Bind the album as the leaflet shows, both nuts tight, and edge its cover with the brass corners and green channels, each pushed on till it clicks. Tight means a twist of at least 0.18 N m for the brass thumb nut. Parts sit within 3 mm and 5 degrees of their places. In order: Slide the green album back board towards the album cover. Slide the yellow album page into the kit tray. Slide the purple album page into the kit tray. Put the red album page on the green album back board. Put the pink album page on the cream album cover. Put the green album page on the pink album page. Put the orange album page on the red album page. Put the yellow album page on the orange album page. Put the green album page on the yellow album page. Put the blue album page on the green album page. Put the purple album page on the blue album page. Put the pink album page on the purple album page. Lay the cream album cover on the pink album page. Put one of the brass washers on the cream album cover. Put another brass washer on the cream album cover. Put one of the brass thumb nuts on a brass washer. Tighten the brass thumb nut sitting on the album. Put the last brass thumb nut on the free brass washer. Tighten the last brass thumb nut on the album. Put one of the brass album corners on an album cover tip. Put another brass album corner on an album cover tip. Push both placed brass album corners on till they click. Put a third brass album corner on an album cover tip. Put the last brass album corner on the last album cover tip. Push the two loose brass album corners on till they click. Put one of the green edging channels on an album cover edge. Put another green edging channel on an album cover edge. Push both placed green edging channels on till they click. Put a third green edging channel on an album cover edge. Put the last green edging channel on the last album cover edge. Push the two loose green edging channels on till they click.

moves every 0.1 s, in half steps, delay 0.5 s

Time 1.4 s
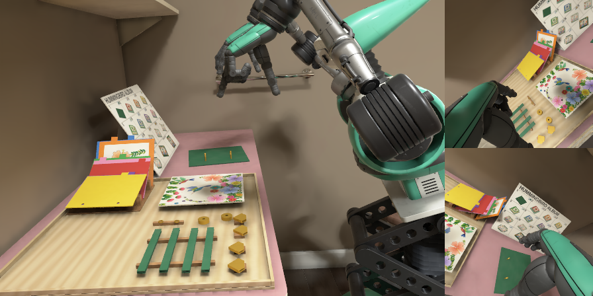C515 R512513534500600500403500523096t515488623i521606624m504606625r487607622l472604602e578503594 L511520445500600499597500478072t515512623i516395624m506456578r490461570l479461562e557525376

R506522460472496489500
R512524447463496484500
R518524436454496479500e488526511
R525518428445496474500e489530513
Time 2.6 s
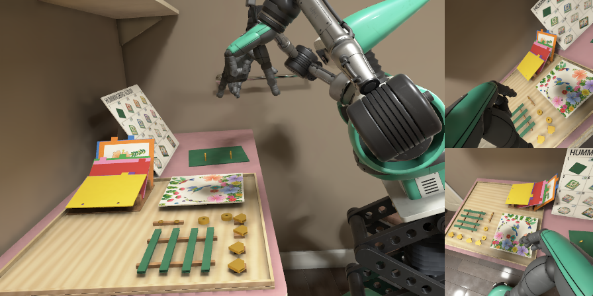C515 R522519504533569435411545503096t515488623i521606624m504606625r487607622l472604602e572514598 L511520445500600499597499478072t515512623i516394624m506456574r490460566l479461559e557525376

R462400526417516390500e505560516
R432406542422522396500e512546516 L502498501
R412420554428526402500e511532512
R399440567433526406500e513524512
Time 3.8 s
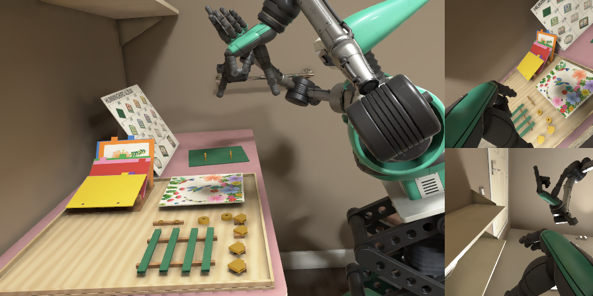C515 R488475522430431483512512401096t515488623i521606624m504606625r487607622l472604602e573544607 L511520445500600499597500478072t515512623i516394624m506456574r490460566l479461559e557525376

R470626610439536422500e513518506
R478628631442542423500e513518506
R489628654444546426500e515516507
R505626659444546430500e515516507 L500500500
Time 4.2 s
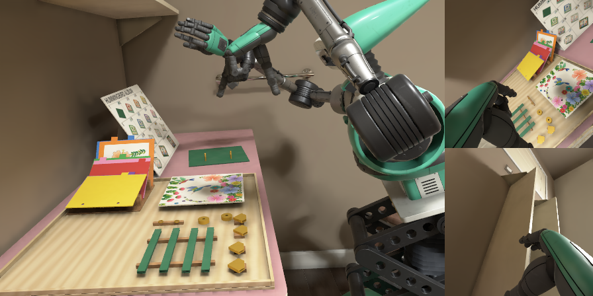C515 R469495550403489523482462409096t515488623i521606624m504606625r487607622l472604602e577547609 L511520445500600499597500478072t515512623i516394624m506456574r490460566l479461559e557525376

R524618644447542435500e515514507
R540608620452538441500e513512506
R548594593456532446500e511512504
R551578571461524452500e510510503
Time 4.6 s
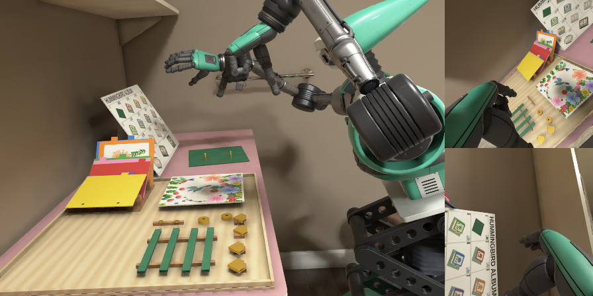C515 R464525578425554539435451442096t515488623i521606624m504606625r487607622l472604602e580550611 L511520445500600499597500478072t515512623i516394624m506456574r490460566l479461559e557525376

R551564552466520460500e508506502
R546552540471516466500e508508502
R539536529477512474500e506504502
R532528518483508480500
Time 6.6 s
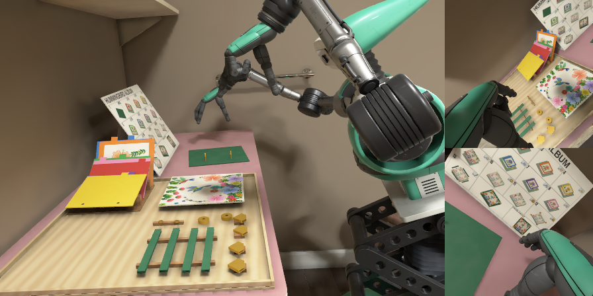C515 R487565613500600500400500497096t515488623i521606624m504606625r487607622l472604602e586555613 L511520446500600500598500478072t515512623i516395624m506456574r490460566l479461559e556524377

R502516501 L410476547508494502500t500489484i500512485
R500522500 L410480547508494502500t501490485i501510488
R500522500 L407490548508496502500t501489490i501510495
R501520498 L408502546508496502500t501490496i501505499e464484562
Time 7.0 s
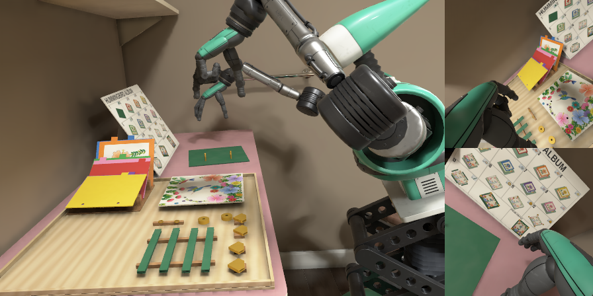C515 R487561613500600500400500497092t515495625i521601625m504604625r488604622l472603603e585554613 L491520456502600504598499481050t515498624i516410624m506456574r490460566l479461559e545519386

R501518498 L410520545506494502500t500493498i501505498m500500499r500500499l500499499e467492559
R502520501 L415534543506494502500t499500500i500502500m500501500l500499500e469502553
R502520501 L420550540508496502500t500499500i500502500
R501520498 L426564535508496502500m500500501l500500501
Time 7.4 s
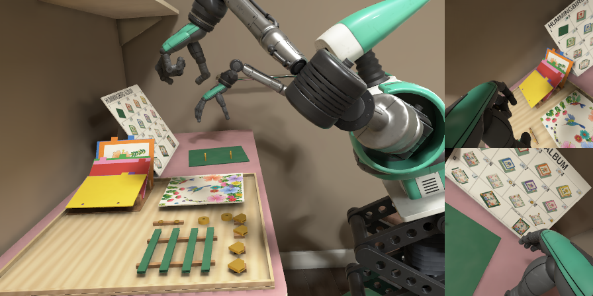C515 R487565613500600500400500497096t515490624i521603625m504604625r488604622l472603603e586555613 L472516466501600509599500484030t516485609i516424608m506456574r490460566l479461559e535514400

R501520498 L433574533506496502500t501497500i500501500
R500520500 L440580531506496502500t501493498i502508497m500500498r500500499l500500499
R502520501 L445582529t500498500i500501500m500500499r500500501l501500500
R502520501 L450586526504496501500t500496499i500504499m500500499r500500499l500500499e482530524
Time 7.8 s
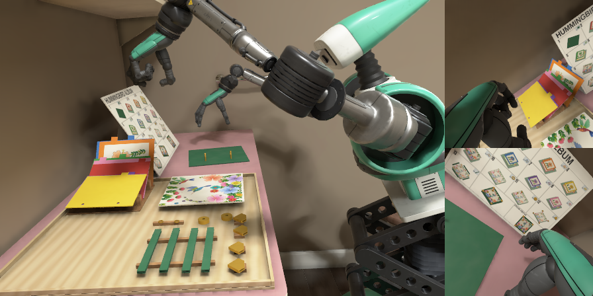C515 R487569613500600500400500497096t515490624i521603625m504604625r488604622l472603603e588557614 L454521476501599513599500487020t516478606i517430607m506457574r490460566l479461559e529514412

R500520500 L452588525504496501500t500502501i499496502m500500501r500500501l500500501
R500520500 L453590523504496501500
R500520500 L455592524504498501500
R502518501 L460588521504498501500i500499500
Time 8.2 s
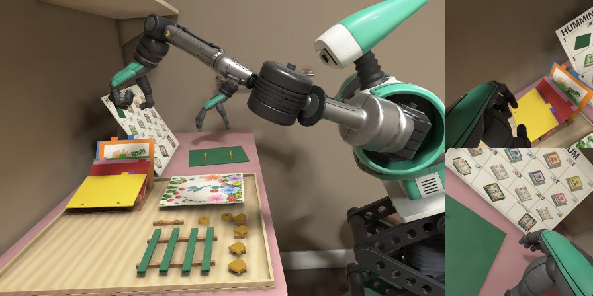C515 R487573613500600500400500497096t515490624i521603625m504604625r488604622l472603603e589558614 L441535483501599517599501490015t517475606i517432607m506457574r490460565l479461559e524519417

R503512499 L476554511
L491518503501498503500
L500498500
hold
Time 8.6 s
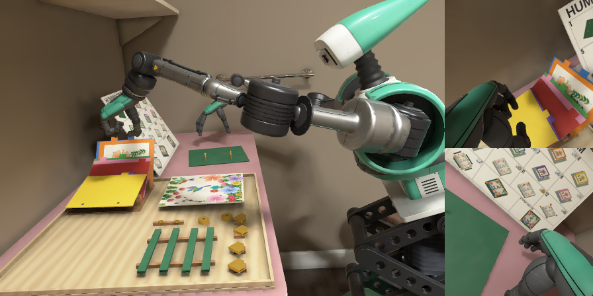C515 R487578613500600500400500497096t515490624i521603625m504604625r488604622l472603603e590560614 L430557489501598519600501492015t517474606i517432608m506457574r490460566l478461560e519529425

R498504499
R497526497
R496546492500502500500
R496546492
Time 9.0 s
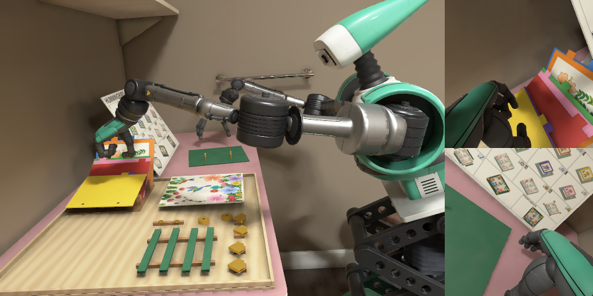C515 R487580613500600500400500497096t515490624i521603625m504604625r488604622l472603603e591560614 L425566491500598521600502493015t517475607i517431608m506457574r490460566l478461560e518533427

R497532495499500502500
R501516496
R503504499
hold
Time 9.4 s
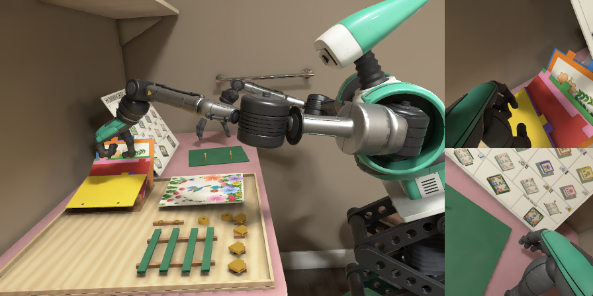C515 R487582613500600500400500497096t515490624i521603625m504604625r488604622l472603603e591561614 L425566491500598521600502493015t517475607i517431608m506457574r490460566l478461560e518533427

hold
hold
hold
R500502500
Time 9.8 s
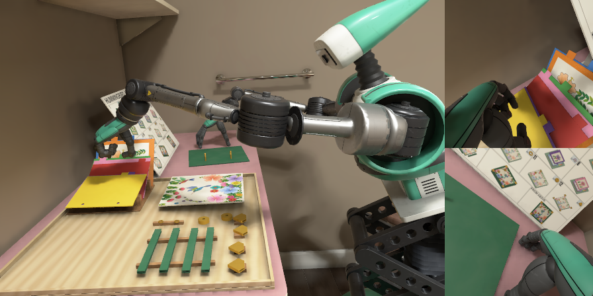C515 R486590612499600500400499497096t515490624i521603625m504604625r488604622l472603603e592563614 L425566491500598521600502493015t517475607i517431608m506457574r490460566l478461560e518533427

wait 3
Rm501499501
hold
hold
R502502494499500497500
R502502486m500499500
R509502471499504497500
R524502457501512498500
R540500446501518496500
R550500436499522496500
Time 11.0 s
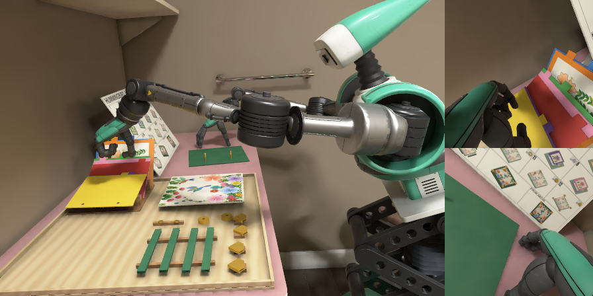C515 R486590612499600500400499498096t515490624i521603625m504604626r488604622l472603603e593563614 L426566491500598521600502493015t517475607i517431608m506457574r490460566l478461560e518533427

R555500433499526497500
R554500435501526498500
R548500440501524498500
R538500447501518498500t502499500
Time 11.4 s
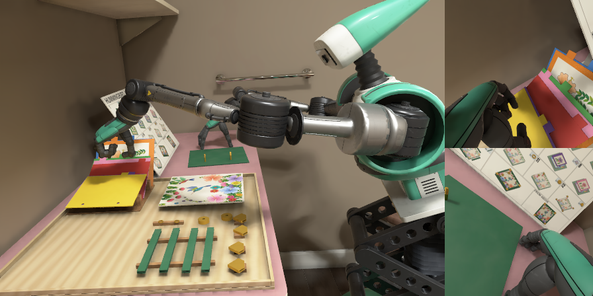C515 R489590605499600500400499503096t514490624i521603625m504604625r488604622l472603603e595563615 L425566491500598521600502493015t517475607i517431608m506457574r490460566l478461560e518533427

R525500462499512497500
R510500480
hold
hold
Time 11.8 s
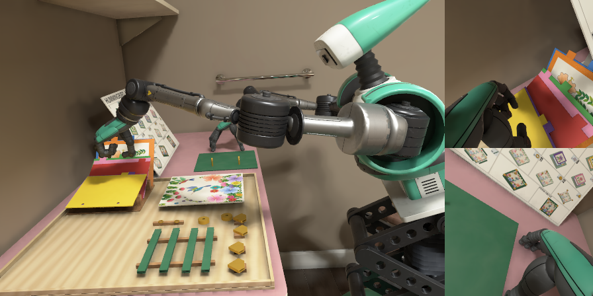C515 R500589591500600500402500522096t514490624i521604625m504604625r488604622l472603603e601562617 L426566491500598521600502493015t517475607i517431608m506457574r490460566l478461560e518533427

Rt500501500
R502500507500500500500m501500500
R503496516m500501500
R506488521502500501500t499500500
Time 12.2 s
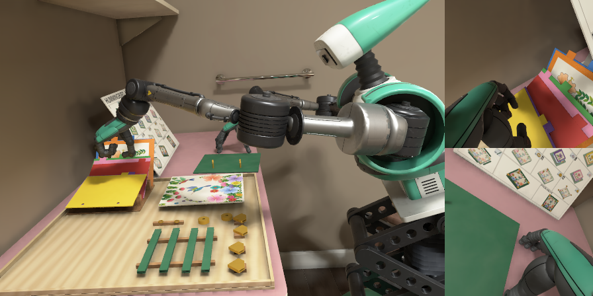C515 R505589585501600500404501529096t516489624i521604625m504603625r488604622l472603603e602562617 L426566491500598521600502493015t517475607i517431608m506457574r490460566l478461560e518533427

R506478521m499500500
R505462518
R502448513
R500452506
R502476501
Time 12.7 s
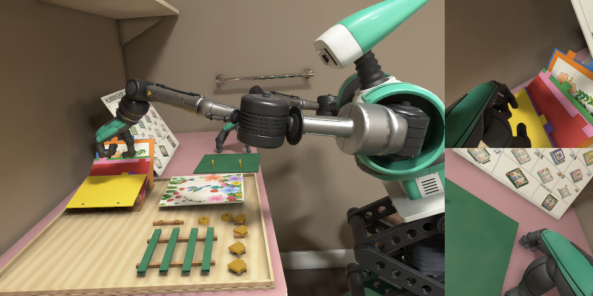C515 R505589587501600500404501529096t516490624i521604625m504604625r488604622l472603603e603561617 L425566491500598521600502493015t517475607i517431608m506457574r490460566l478461560e518533427

hold
R500500500
hold
R500498500 L503514511
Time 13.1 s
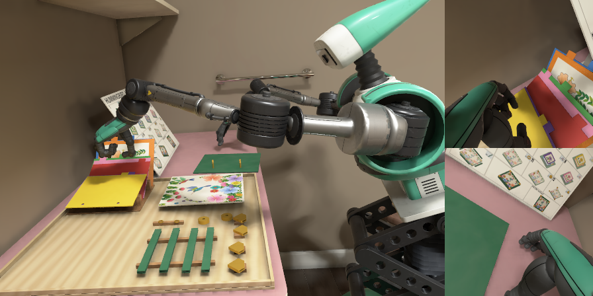C515 R506582590500600500404500529096t515490624i521604625m504604625r488604622l472603603e604559618 L426566491500598521600502493015t517475607i517431608m506457574r490460566l478461560e518533427

L505542531499500497500
L506560540497500495500e494516527
L504560535e495516522
L502544520e496514511
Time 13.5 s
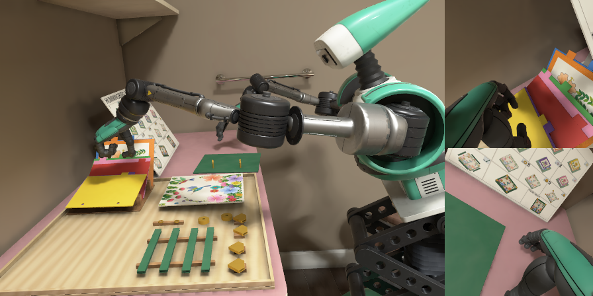C515 R506579590501600500404500529096t515490624i521604625m504604625r488604622l472603603e603559617 L425566491500598521600502493015t517475607i517431608m506457574r490460566l478461560e518533427

L501528509
L501516503
hold
hold
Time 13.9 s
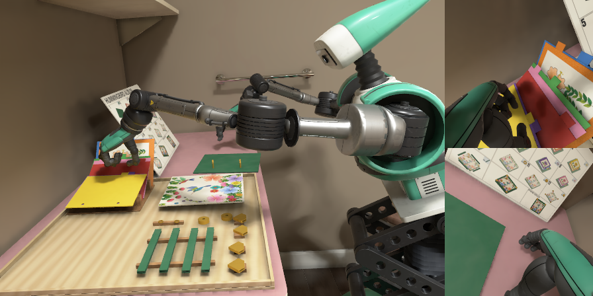C515 R506579590501600500404500529096t515490624i521604625m504604625r488604622l472603603e603559617 L427577498502598519600500493015t517475607i517431608m506457574r490460566l478461560e517536432

hold
Lt500495500i500505500
hold
hold
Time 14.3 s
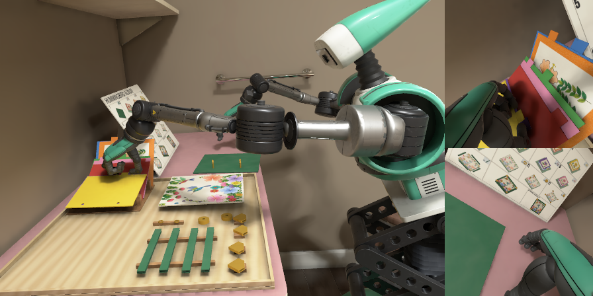C515 R506579590500600500404500529096t515490624i521604625m504604625r488604622l472603603e603559617 L427581499502598520600500493015t517475606i517431607m506457574r490460566l478461560e517537432

Li500505500
hold
Lt500498500i500505500
Lt500497500i500499500
Lt501497498i501504498
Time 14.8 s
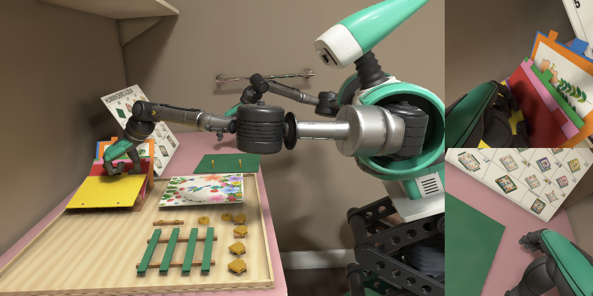C515 R506579590500600500404500529096t515490624i521604625m504604625r488604622l472603603e603559617 L427581499502598520600500493009t517471606i518436608m506457574r490460566l478461560e517537432

Lt502489494i503512493m500500498r500500497l501500498
Lt502481489i504520487m500500497
Lt502478487i504522485m500500497r500500497l501500497
Lt502477486i503523485m500500497r500500497l501500497
Li504523485m500500497r500500497
Lm500500497r500500497l500500498
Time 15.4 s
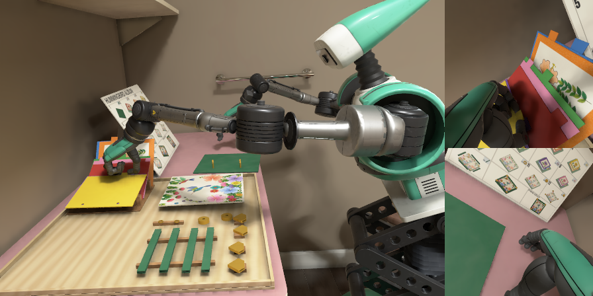C515 R506579590500600500404500529096t515490624i521604625m504604625r488604622l472603603e603559617 L427581499502598520600500493006t517469606i518438608m506457574r490460566l478461560e517537432

Lm500500497r500500497l500500498
hold
L501494496504500499500i505523484m500500497r500499497l500499498
L500486487513500500500
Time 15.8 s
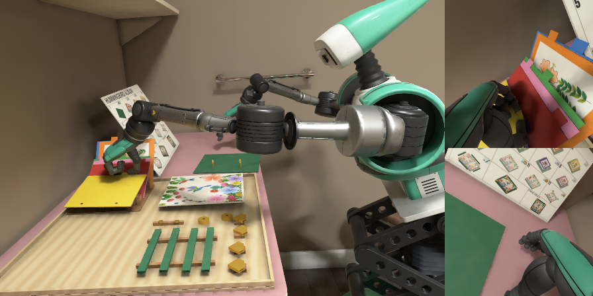C515 R506579590500600500404500529096t515490624i521604625m504604625r488604622l472603603e603559617 L427581499502598520600500493006t517469607i519439608m506457570r490460562l479460556e517537432

L501476477519500500500
L500472473521500498500m500499498r500499499l500499498
L499476462523500499500
L500482448528500498500
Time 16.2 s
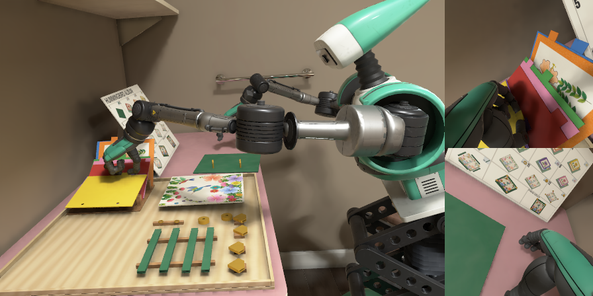C515 R506579590500600500404500529096t515490624i521604625m504604625r488604622l472603603e603559617 L427581499502598520600500493006t517469607i518439609m506457567r490460559l479460554e517537432

L499492429523500499500m500499499r499499499
L499502416509500499500
L499510410496500499500e519502452
L499512410491500501500e520498456
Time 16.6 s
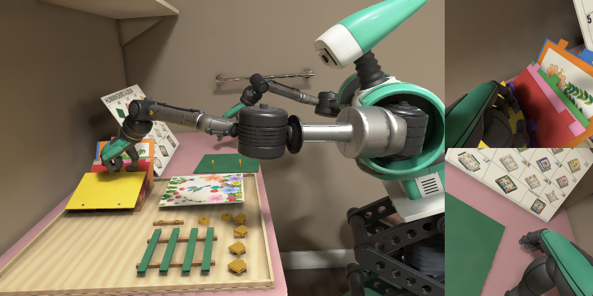C515 R506579590500600500404500529096t515490624i521604625m504604625r488604622l472603603e603559617 L427577496503595531600500493006t518469608i518439609m506456564r490459557l479459552e517538425

L499514410487500500500e520500462
L500516408485500500500e519502466
L499522410483500501500e516504469
L498524411481500500500e517502474
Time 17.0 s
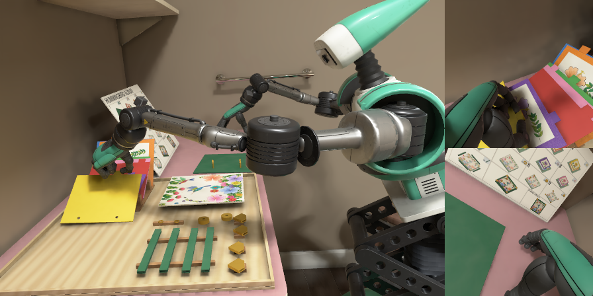C515 R506579590500600500404500529096t515490624i521604625m504604625r488604622l472603603e603559617 L426575480503590544600500493007t518469608i518439608m506455563r490458556l478459551e522542410

L499524416481500500500
L501524423479500502500
L500532439475500500500
L499534458472500502500
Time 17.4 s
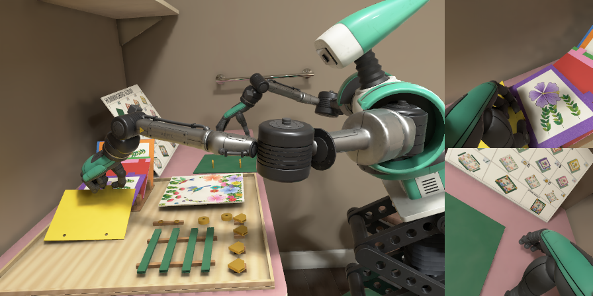C515 R506579590500600500404500529096t515490624i521604625m504604625r488604622l472603603e603559617 L426578462503593536600500493007t518469608i518439608m506455563r490458556l478459551e525542404

L500534475474500502500t502476483r500499500
L502528486479500502500
L502518494485500502500
L501506498
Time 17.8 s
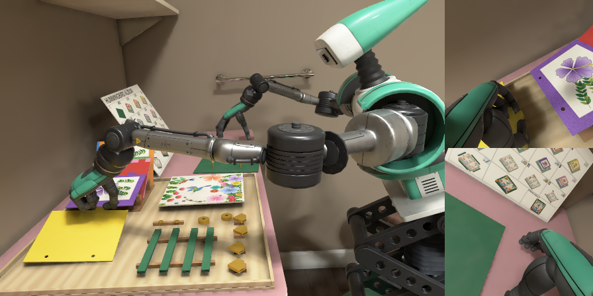C515 R506579590500600500404500529096t515490624i521604625m504604625r488604622l472603603e603559617 L425585442502598521600499493007t518469608i518439608m506455563r490458556l478459551e528543398

L500500500
hold
hold
Lt500487493i502512494
